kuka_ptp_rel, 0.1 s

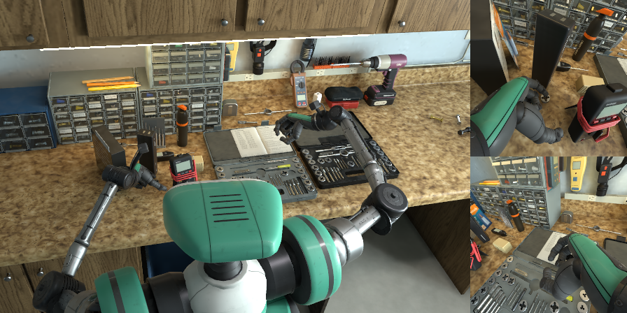R joints 70 78 -50 75 122 -65 3, 553 -419 143, -1 67 -74, 100 1 0, 5, tips 17 32 107, 18 62 108, 6 43 74, -10 40 66, -21 39 59. L joints 55 24 -41 97 48 -70 73, 582 -13 48, -7 -71 -70, -97 -13 23, 47, tips 15 -4 123, 15 -90 124, 6 -44 74, -10 -40 66, -22 -39 60. Torso joints 235. Base. Camera -417 242 1070, 67 -35 -66, -40 -91 8

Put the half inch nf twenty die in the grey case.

R: GRIP(5.5)
L: PTP_REL {A1 -0.21, A2 -0.02, A3 -0.08, A4 -0.13, A5 -0.13, A6 0.29, A7 -0.10}
L: GRIP(47.0)
